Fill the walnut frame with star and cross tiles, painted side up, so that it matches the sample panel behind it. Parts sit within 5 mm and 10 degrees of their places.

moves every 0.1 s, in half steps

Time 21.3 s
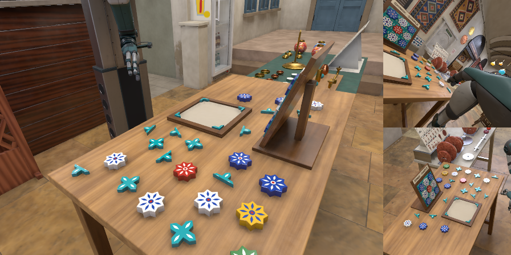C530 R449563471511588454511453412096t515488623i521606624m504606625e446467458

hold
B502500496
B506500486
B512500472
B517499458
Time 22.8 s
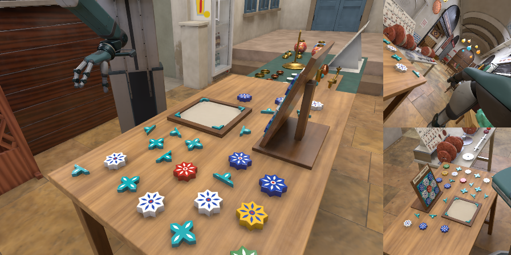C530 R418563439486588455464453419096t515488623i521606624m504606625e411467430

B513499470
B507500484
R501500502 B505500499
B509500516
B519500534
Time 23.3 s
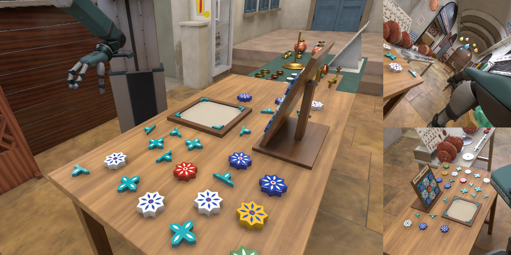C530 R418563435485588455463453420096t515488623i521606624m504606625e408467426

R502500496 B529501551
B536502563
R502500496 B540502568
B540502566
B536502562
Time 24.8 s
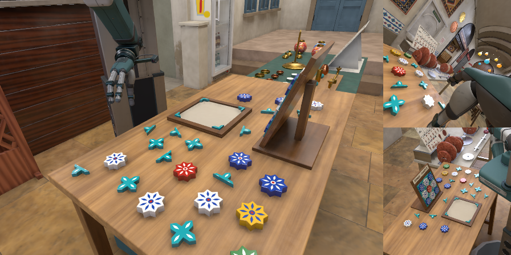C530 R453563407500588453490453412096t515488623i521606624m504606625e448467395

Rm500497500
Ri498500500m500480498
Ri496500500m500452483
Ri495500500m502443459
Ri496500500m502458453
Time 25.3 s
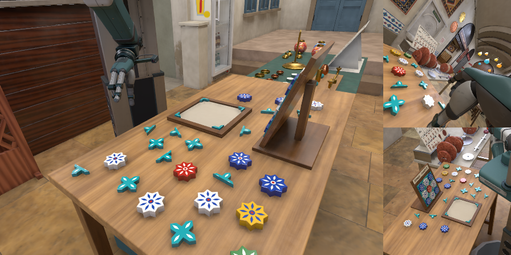C530 R453563407500588453490453412076t515488623i517605624m505552599e448467395

Rm502483465
hold
hold
R502514506505502496500t500502501i499496501
R504528512511502492500t500511501i500483501
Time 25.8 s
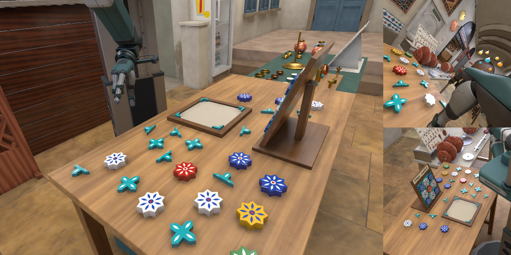C530 R454565408502589455488455411070t515488623i515603624m506544575e448467395

R505542521518506487500t500511501i500484501
R508548529525510480500t500513501i500487500
R511546536530514473500i500488500
R512538541531518471500t500505499i500487500
R512532541529522469500t500503498i500487500
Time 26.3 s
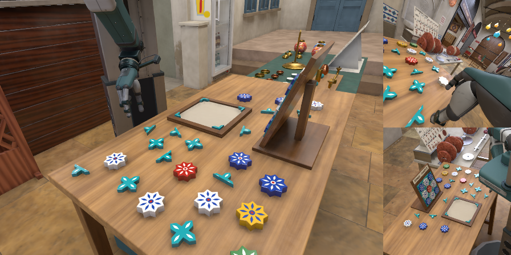C530 R457577417518595475470481406043t515504625i515579625m506544575e449470395

R511528536525522472500t500507499i500488500
R507522527519518479500t500511500i500490500
R504516516512514486500t500511500i500495500
Rt500511500i500497500
R500502503502502499500t500511500
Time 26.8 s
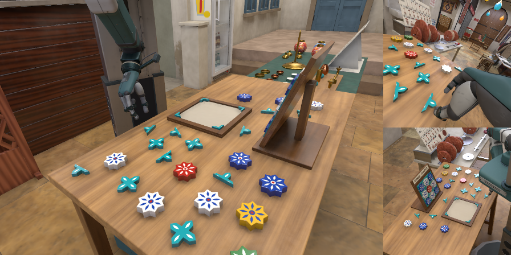C530 R459581423529594484457498410024t515517624i516569625m506544575e450471396

Rt500510500
R500500500t500505499i500492498m500500499
Rt500503500i500499500
Rt500506499i500494499
Rt501513497i502490497m500500497
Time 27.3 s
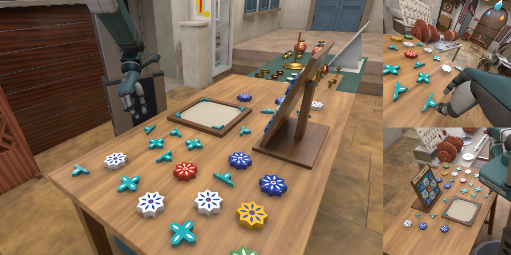C530 R459581423529594484457498410012t516527624i516564625m506544574e450471396

Rt500502500i500499500m500500501
Rt499497501i499506501m500500501
hold
R502502499
R509512496500496500500
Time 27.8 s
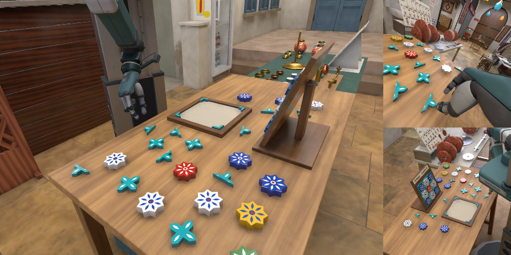C530 R459582423529594484457498410014t515526624i515567625m506544574e450471396

R515522494500492500500
R519530492501490502500
R517532493501490502500
R511530495
R505528496500498500500
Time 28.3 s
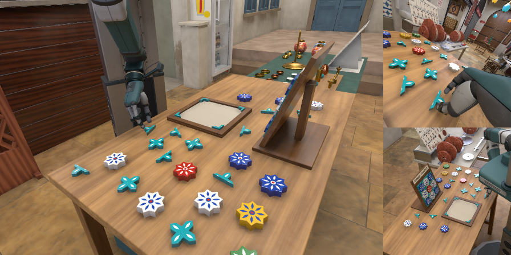C530 R463590421530595487464498407014t515526625i515567625m506544574e456475397

R502524499
R500518500
R500510500
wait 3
R500500500
R500502500
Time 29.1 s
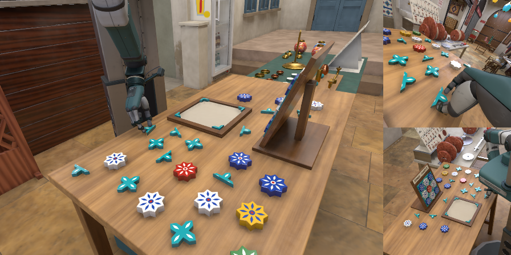C530 R463593421530595487464498407014t515526625i515567625m506544574e456478398

R500504500
hold
R500502500
R500502500
R500502500
R500502500
R500504500
hold
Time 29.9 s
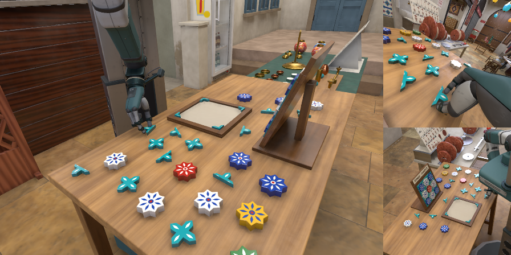C530 R463594421530595487464498407014t515527624i515567625m506544574e456478398

R500500500
hold
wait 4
R500500497t500505500i500496500
hold
Rt500506500i500496500
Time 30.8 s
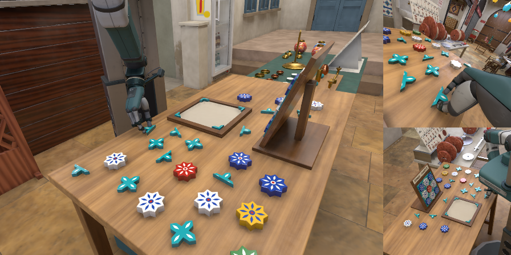C530 R463594421530595487464498407010t515529625i515565625m506544574e456478398

Rt500505500i500496500
Rt500505500i500496500
Rt500505500i500496500
Rt500503499i500498499
R500500500i501497499m500500498
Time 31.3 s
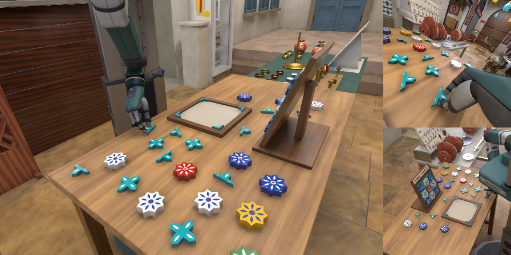C530 R463594421530595487464498407005t515533625i515562626m506544574e456478398

R500496500m500500497
R500484500
R504470502500498500500m500500497
R511462509500494500500
R524460517500486500500
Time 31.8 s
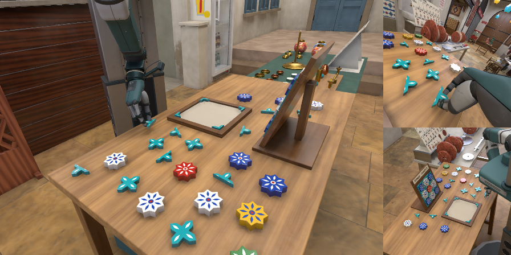C530 R464587422530595488467498406005t515533624i516562625m506544570e458474397

R543466528500476500500
R558474539500466500500
R571486547500456500500
R577494553501450502500
R581498555500446500500
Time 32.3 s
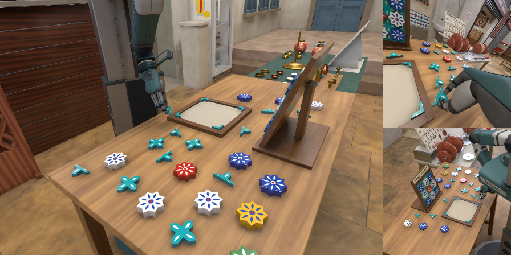C530 R481582434531595499503498400005t515533624i516562625m506544570e483473402

R583500556500444500500
R583500556500444500500
R583500556500446500500
R584500555500448500500
R584500558500450500500
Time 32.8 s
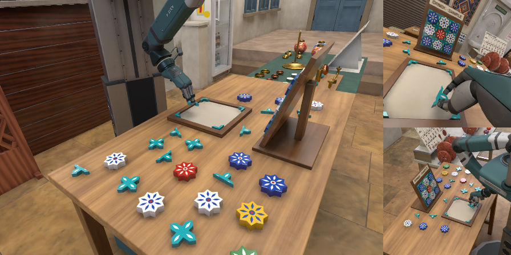C530 R503582449527595514551498414005t515533624i516562625m506544570e516470424

R584498558500452500500
R581502558501456502500
R576510554500462500500
R566518546500470500500
R547518535500480500500
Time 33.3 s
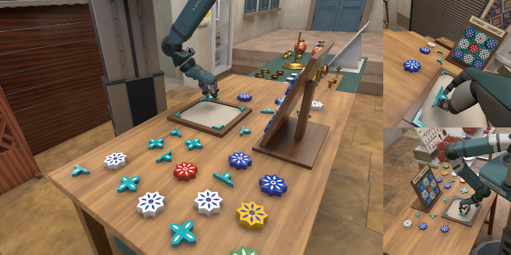C530 R520585462520596521576498435005t515533624i516562625m506544570e533463449

R531514522500488500500
R514508512500494500500
R504502505
hold
hold
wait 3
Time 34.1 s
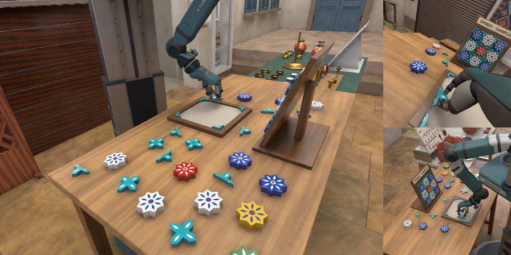C530 R524587465519596522580498440005t515533624i516562625m506544570e534463454

R498508501503504498500t501503499m500500499
R497516500505506496500
R497518500503506498500
R497518500503504498500
R500514500
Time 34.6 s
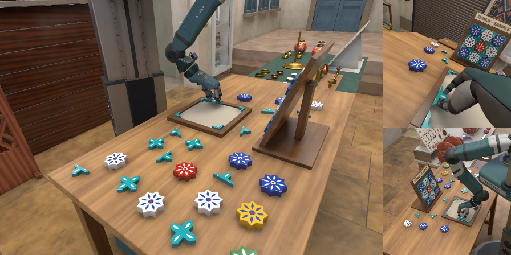C530 R524591465522595524577498436005t516533624i516562625m506544569e533467454

R498508501
R501504502
R502504503500498500500
hold
hold
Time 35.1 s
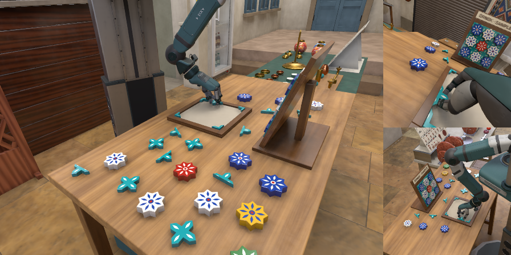C530 R524592465522595524578498437005t516533624i516562625m506544569e533469455

hold
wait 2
R500498500t501501500i500499500
Rt500501500i500499500
R500496500t500498500i500502500
R500492500t500496500i500504500
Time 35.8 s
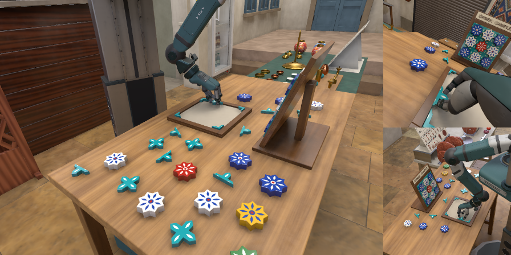C530 R524591465522595524578498437007t515532624i516563626m506544569e533468455

R500482500t500495500i500505500
R500474497i500503500m500500501
R503466488497500502500t500497500m500500502
R509460471494500505500i499501500
R517462451489498508500m500500502
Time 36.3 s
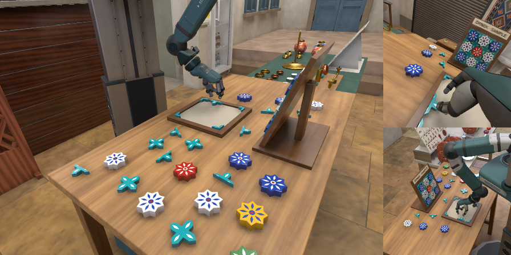C530 R526583461519596521578498437014t515527624i516567626m506544571e534460452

R524468431485498513500m500500502
R528480413480494517500m500500502
R531492403477490516500m500500502
R531498399477486516500m500500502
R532500398476484518500
